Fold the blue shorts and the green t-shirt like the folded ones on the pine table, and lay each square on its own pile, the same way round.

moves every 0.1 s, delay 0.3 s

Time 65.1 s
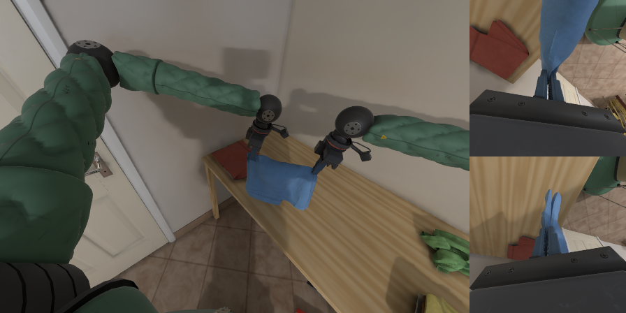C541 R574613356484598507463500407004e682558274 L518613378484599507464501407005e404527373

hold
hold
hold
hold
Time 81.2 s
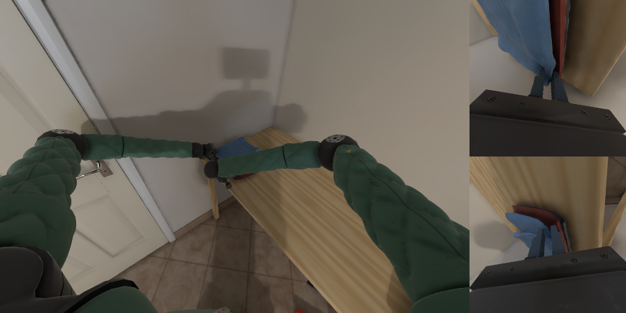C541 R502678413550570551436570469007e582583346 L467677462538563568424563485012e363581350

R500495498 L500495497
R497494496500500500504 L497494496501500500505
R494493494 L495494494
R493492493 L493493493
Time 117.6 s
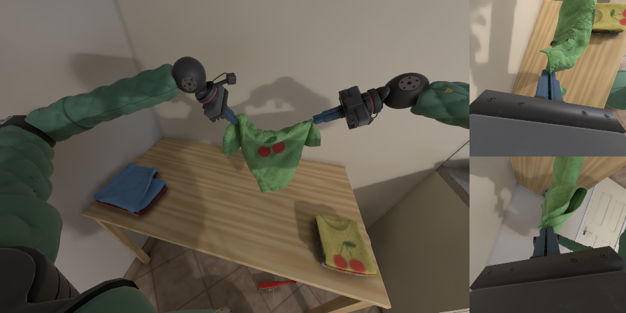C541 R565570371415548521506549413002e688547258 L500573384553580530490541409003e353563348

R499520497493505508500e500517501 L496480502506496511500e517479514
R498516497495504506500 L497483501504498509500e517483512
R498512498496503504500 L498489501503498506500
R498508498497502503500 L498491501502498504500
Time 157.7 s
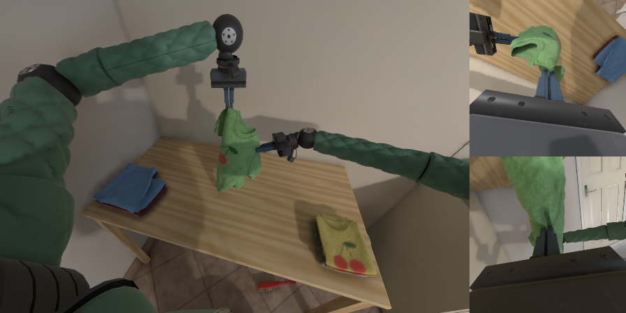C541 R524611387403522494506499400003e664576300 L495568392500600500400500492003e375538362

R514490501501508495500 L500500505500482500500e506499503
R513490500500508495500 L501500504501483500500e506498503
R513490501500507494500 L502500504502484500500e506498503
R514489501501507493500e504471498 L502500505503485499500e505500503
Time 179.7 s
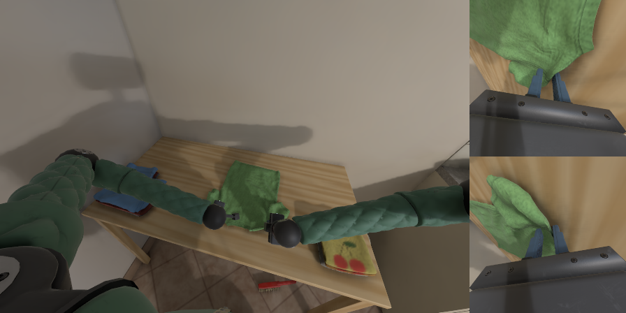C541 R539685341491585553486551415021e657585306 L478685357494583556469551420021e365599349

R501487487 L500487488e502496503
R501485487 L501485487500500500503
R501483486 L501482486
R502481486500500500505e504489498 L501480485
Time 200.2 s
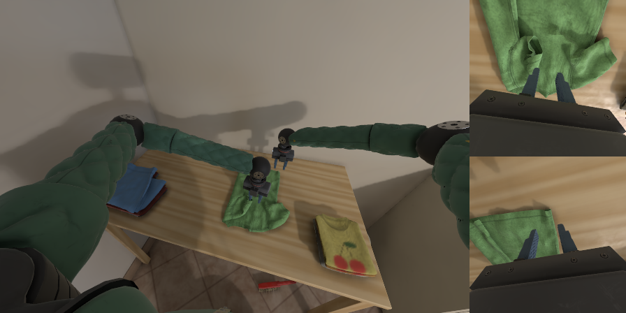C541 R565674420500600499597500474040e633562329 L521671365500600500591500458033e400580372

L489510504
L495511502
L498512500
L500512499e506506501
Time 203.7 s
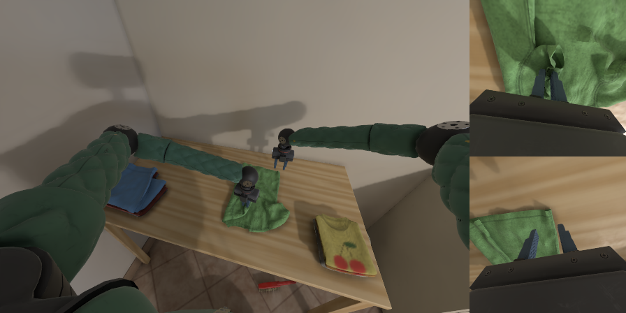C541 R565674420500600499597500474040e633562329 L514686367499600500591501458004e396587368

L502498498
hold
hold
L501499499
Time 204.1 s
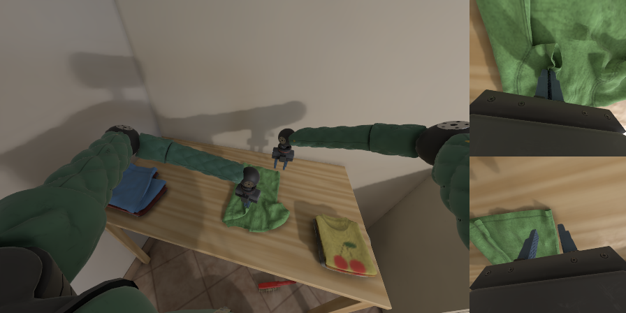C541 R565674420500600499597500474040e633562329 L515687366499600500591501458004e397588369

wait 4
L500498498
L501496498501500502500
L502494499502500504500e515496506
L504492499503500506500e519494508
L505491499504499507500e523493509
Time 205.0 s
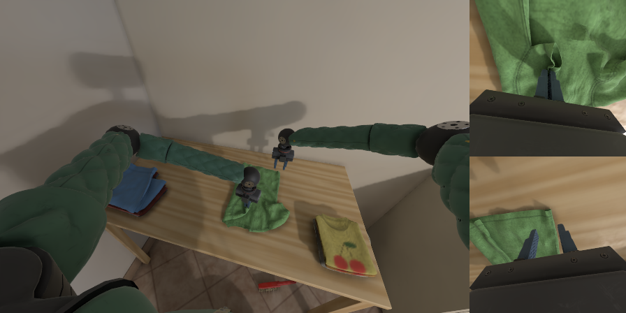C541 R565674420500600499597500474040e634562329 L515686366499600500591501458004e398588369

L505491497504499509500e527496509
L506492498504500510500e530497509
L506493498505500510500e532498508
L506495498505499510500e533497508
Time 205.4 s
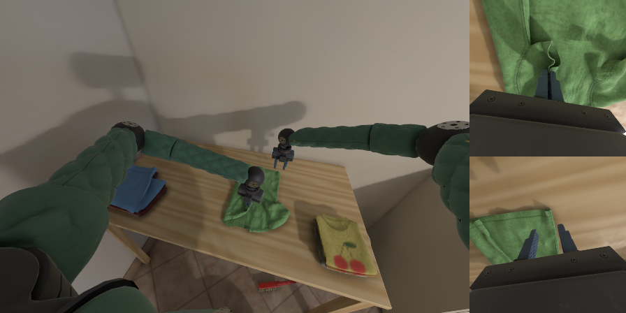C541 R565674420500600499597500474040e633562329 L517684366490599505591511459004e406584372

L505497498505499511500
L505498498505499511500
L506499498505499511500
L506501498504500510500
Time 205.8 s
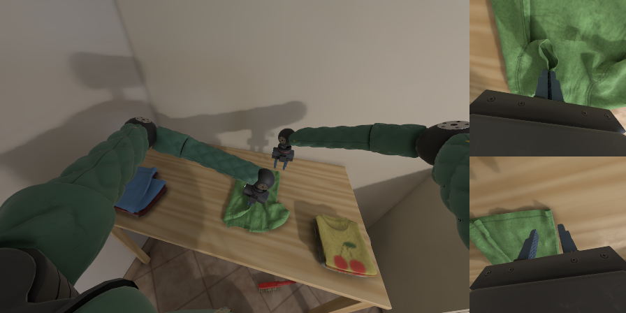C541 R565673420500600499597500474040e633562329 L519681366476597511588526461004e417582376

L505503498504500510500
L505504498505499510500
L505505498505499509500
L504506498504500508500
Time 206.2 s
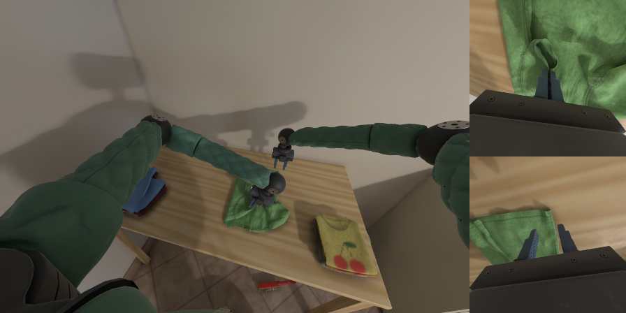C541 R565673420500600499597500474040e633561329 L521682365460590517582544464004e430582377

L503505499503500507500
L502503499502500505500
L501502499501500503500
hold
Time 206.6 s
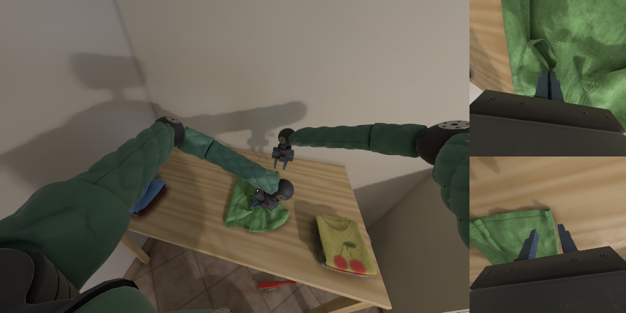C541 R565673420500600499597500474040e633561329 L523685365450584521577554467004e440584377

hold
hold
hold
hold
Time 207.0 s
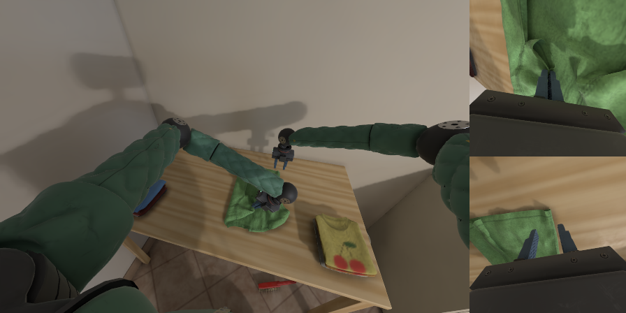C541 R565673420500600499597500474040e633561329 L524686365447582522575558468004e442585377

L498499500
hold
hold
hold
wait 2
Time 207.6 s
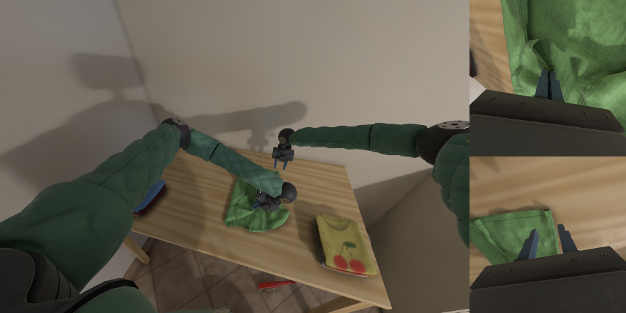C541 R565673420500600499597500474040e633561329 L523686365447582522575558468004e442585377

L499499499501500500506
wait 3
L500498499500500500508
L500497499
L500496499499499499507
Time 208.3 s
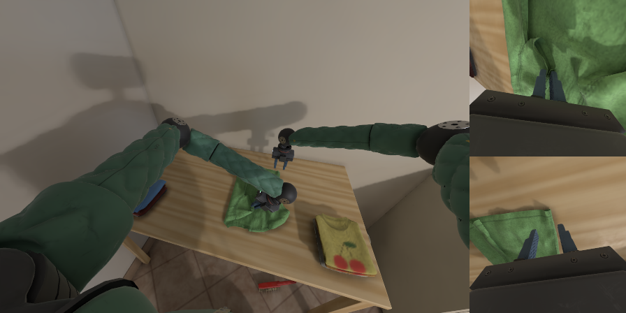C541 R565673420500600499597500474040e633561329 L523686365447582523575558468010e442585377

L500496499499499498500
L503494498499498497505
L507491497498498495500e499498500
L511488496498497494505
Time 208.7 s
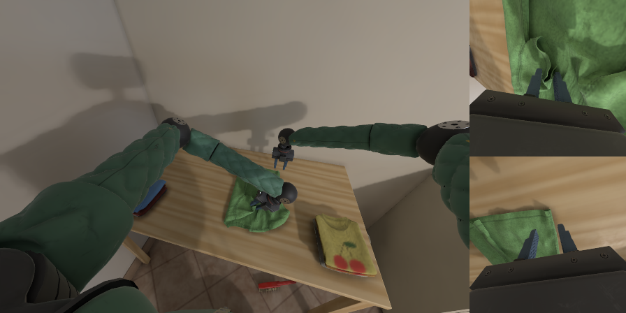C541 R565673420500600499597500474040e633561329 L523685365447582522576557468024e441585377

L513486496498497494500
L514486494497497493500
L515484494497495490500
L516483491498494489504
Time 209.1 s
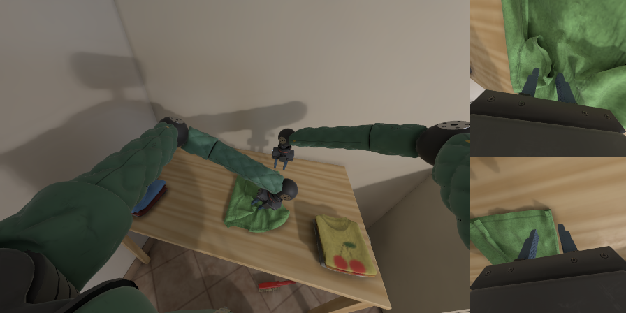C541 R565674420500600499597500474040e633562329 L527682364452586518581551470034e440584377

L517482489498494488500
L518481488497494488500
L518483487497493488500e493504499
L519487487497493488504e496507498
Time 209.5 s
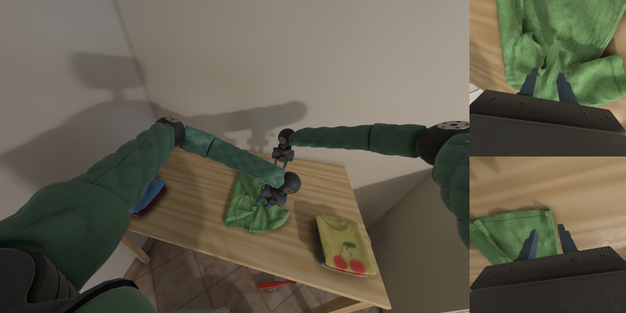C541 R565674420500600499597500474040e633562329 L534676361464592512589538474038e436584377

L520492487498493489500e497510498
L520496487498493490500e500513497
L521499487498492491500e502514497
L521501489499492491500
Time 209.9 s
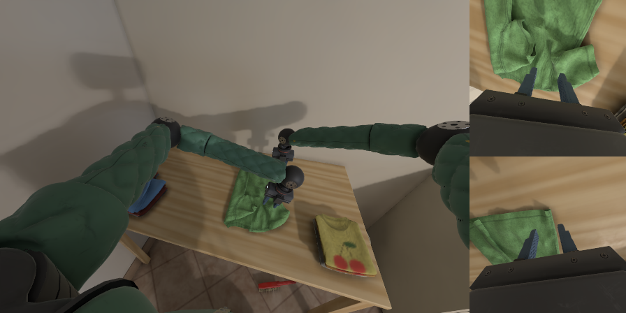C541 R565674420500600499597500474040e633562329 L542670357479598506596522482042e433586377

L520504489499493492500
L518505490499494493500
L515504492499495495500
L512504493499496496500
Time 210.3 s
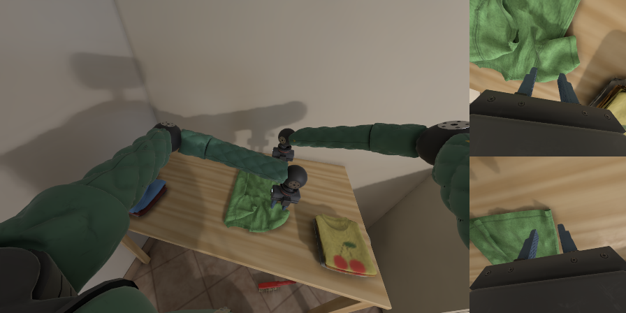C541 R565674420500600499597500474040e633561329 L551670352491600502599509492042e435591375

L508504495500497497500
L504502497500498498500
L501500498
hold
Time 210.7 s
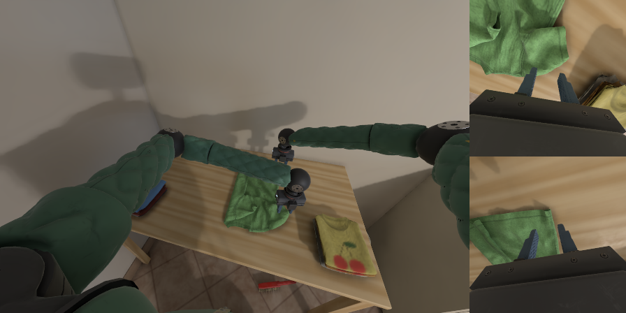C541 R565674420500600499597500474040e633561329 L557672349498600500600502499042e437596374

hold
R499503498 L501503500
R500507498 L503507501500500500496
R500513498 L504513502
R500516498 L503517503e506509497
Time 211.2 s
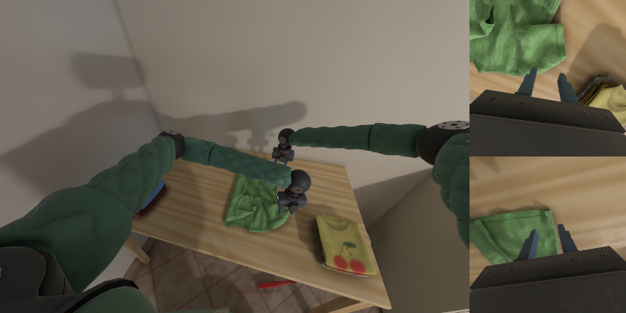C541 R565674420500600499597500474040e633562329 L558673349499600500600501500042e437596374

R500519497 L502520501e505509497
R500517499 L500519500
R499513499 L499515499
R498509499 L499511499
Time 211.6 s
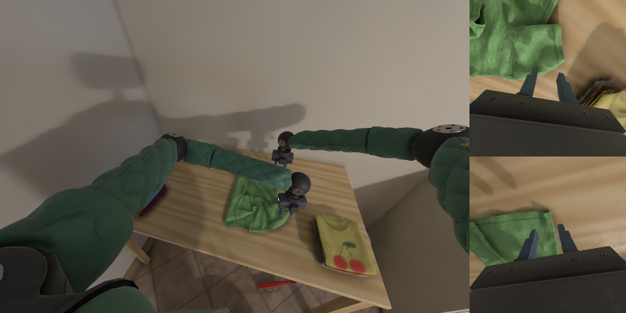C541 R565680420500600499597500474040e632566329 L559680350499600500600501500038e439599373

L499505499
R499500499
hold
hold
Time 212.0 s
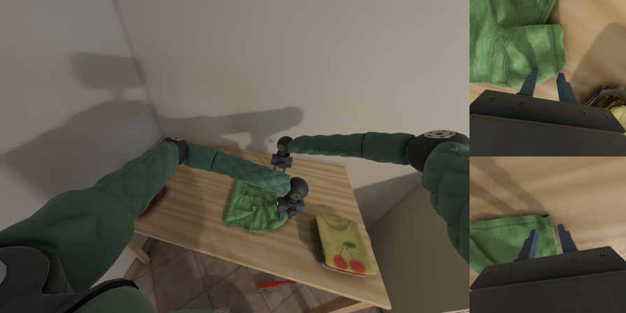C541 R565686420500600499597500474040e631569329 L560686350499600500600501500038e439602372

R499500499 L500501499
R499504499 L500504499
R499506499 L499506499
R500504499 L499504499
R500502499 L499502499
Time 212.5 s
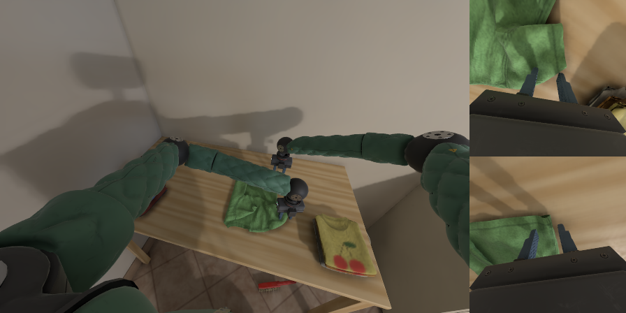C541 R565687420500600499597500474040e631570329 L560687350499600500600501500038e440603372

R499501499 L499501499
R499501499 L499501499
R499501499 L499501499
R499501499
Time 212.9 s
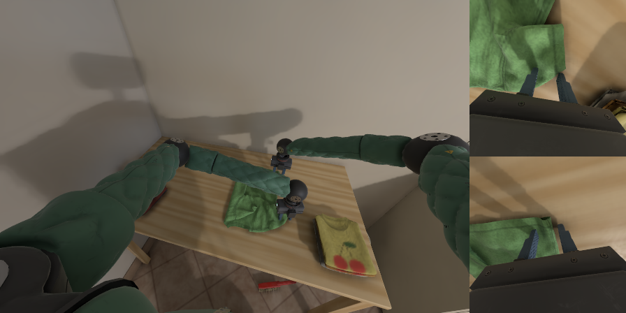C541 R565689420500600499597500474040e630571329 L560689350499600500600501500038e439604371

R499501499500500500497
R499501499500500499493 L499501499500500500492
R498501499 L498501499
R497501499500500500492 L496501499500500499490
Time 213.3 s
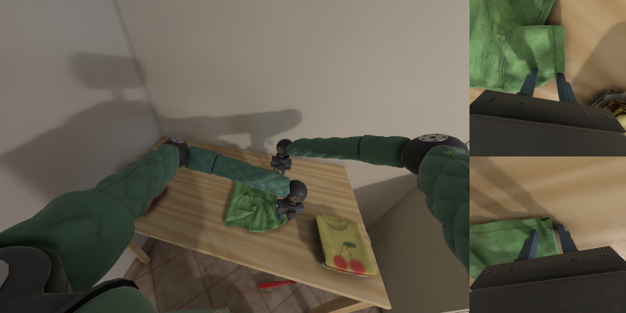C541 R565689420500600499597500474040e630571330 L560689350499600500600501500038e440604372

R497501499500500500500 L496501499500500499496
R497501499500500500496 L496501499500500500490
R496501499 L496501499
R497501499500500499494 L496501499500500500497
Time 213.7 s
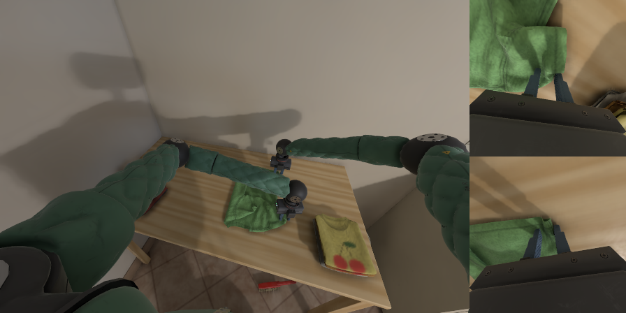C541 R565689420499600500597501474025e630572330 L559689351500600500600500500026e439604372

R496500499 L496501499
R497500499500500500495 L496501499500500500494
R496501500 L496501499
R497500500500500500497 L496501499500500500497
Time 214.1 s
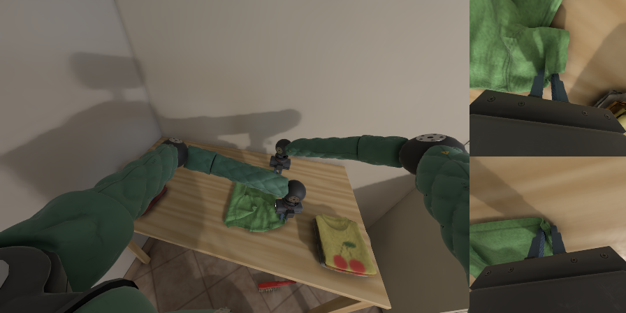C541 R564689421500600500597500474015e629571331 L558689350499600500600501500015e438604372

R496500499 L496501499
R496500499 L495501500
R496500500 L495501500
hold
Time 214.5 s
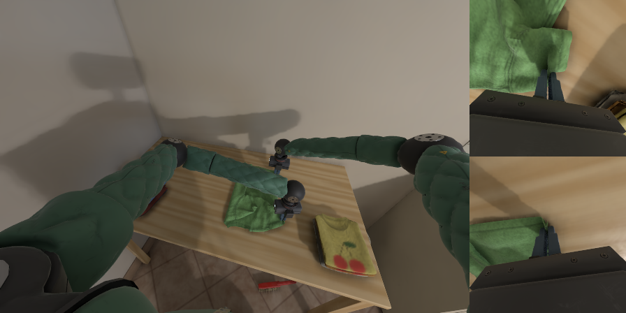C541 R563689421500600500597500474004e628572331 L557689350499600500600501500005e437604372

R497501499
L498501499
R498500499
hold
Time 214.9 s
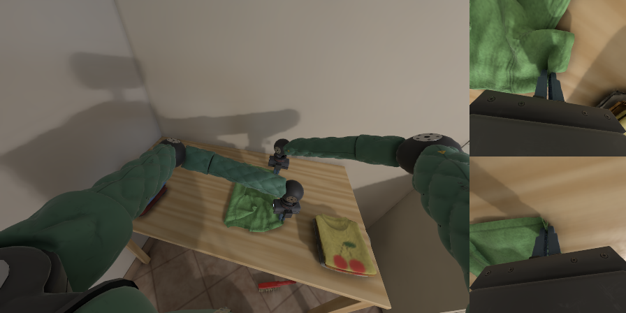C541 R562689421500600500597500474004e628572331 L556689350500600500600500500005e436604372

hold
R498499499499500499500 L497499500500500499500
R497498499 L496497500
R495495500500500498500 L493493501499501498500
R495493500500500497500 L492489501499502497500
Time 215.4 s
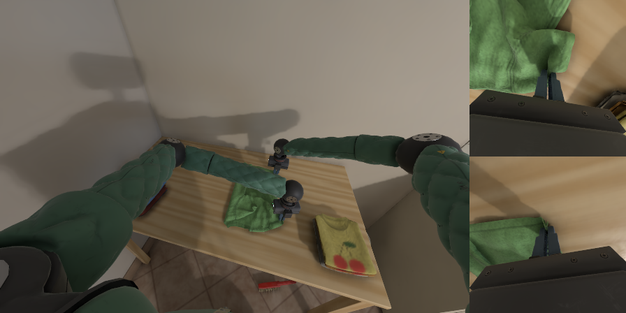C541 R562689421500600499597500474004e627572331 L556689350500600500600500500005e435604372

R493490500499500496500 L490485501499503496500
R493489500499500495500 L489484501499503495500
R492488501499500495500 L488483502499504495500
R492489502499500495500 L487484504499504495500
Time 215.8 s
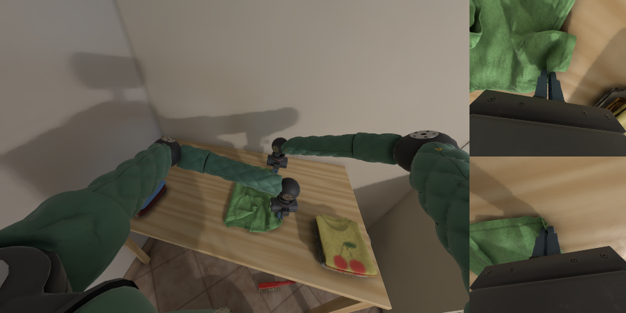C541 R560687421504600498596496474004e625570333 L553685351504600499600496497005e430603371

R493490501498500495500 L487485503498504495500
R493491501498500495500 L487486503498503494500
R492491501499500495500 L487487503499503494500e477493498
R492492501499500495500 L488488502499503495500
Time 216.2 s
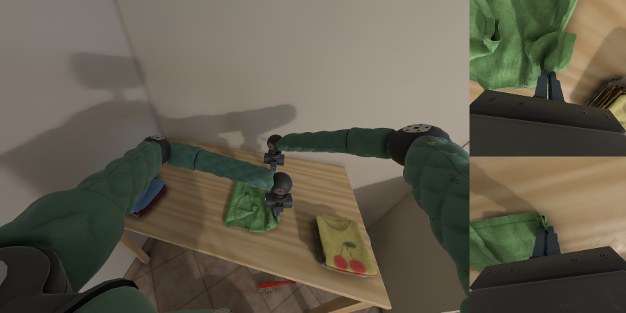C541 R557683422511599497596489474004e620567336 L548679352511599497599489492005e420600371

R492492501499499494500 L488488502499504495500
R493493501499500494500 L487490502498504495500
R493493501499500495500 L488491502498504494500
R493495501498500495500 L488493502499503494500
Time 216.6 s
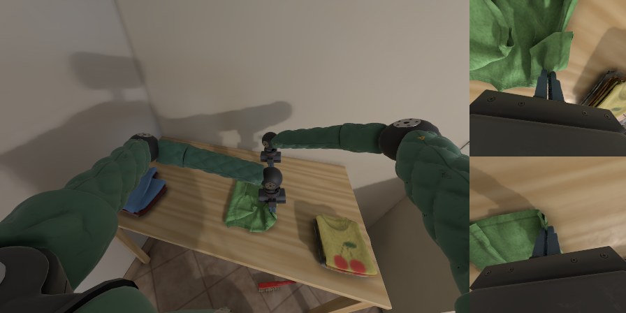C541 R553680423520598495595480475004e614564339 L542674354520598494597480487005e410597370

R493495501498500495500 L488493503499503495500
R493496500499500495500 L488494502499504495500
R493496501499500495500 L488494503499504494500
R493496501499500495500 L488496502499503494500
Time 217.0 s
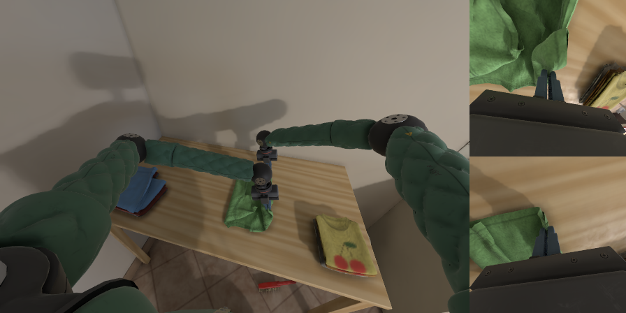C541 R551679424526596492593473475004e608563342 L538671355526596491595473483005e400596367

R493497501499500495500 L488498502499503495500
R494498501499500495500 L488499502498504495500
R493499500499500495500 L489500502498504495500
R493500500499500495500 L488500503499503494500e483499492
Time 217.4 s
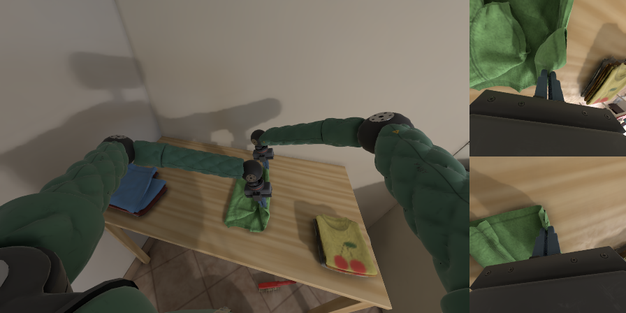C541 R548678425532594491591466476004e602563344 L532670357533594488591465479005e391596363

R493500501499500495500 L488501502499503494500
R493500501498500495500 L488501502499504495500
R493501500498499494500 L488503502499504495500
R494502500499499495500 L489504503499504495500
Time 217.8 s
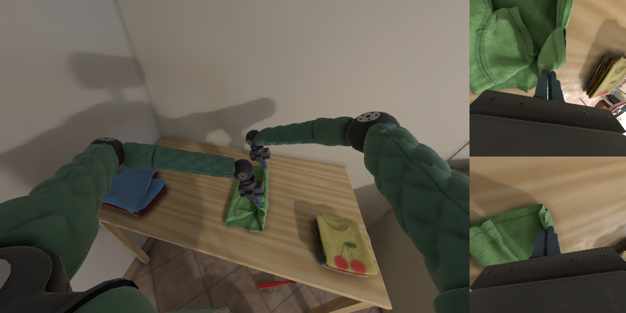C541 R545678425539591489588460476004e595564346 L527670358540590484587457476005e382595359

R494502501499500495500 L488506502498504495500
R494502502499500495500 L489506502498503494500
R493504501499500495500 L488508502499503494500
R493504500499500495500 L488508502499503495500
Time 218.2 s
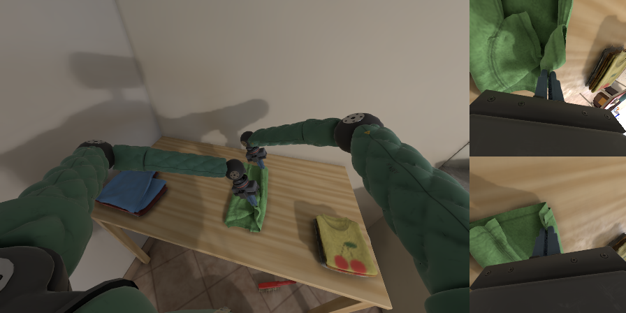C541 R542679426546588487585452478004e587566347 L523672359546587480582450471005e376596355

R493505500499500495500 L488509502499504495500
R493506500499500494500 L488510502499504495500
R494506501499500495500 L489511502499503495500
R493505501499500496500e472526499 L490511502499503495500
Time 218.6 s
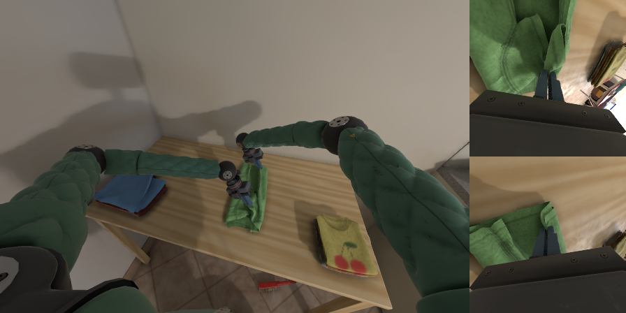C541 R539682427552584486581446479004e579569349 L517676361551582476576443469005e370598351

R495505500499500496500e476527497 L491510501499503496500
R497505499499500496500e477527497 L493508500499502497500
R498502499 L495506500500501497500
R499501499 L497504500500501498500
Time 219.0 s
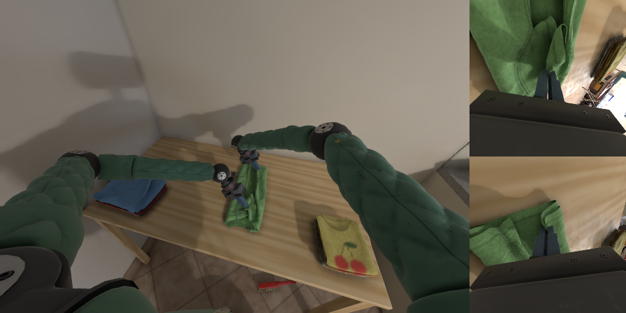C541 R537685428558580484577440480004e572576348 L513682362556578472570438466005e366601346

hold
R500499499500500499500
hold
hold
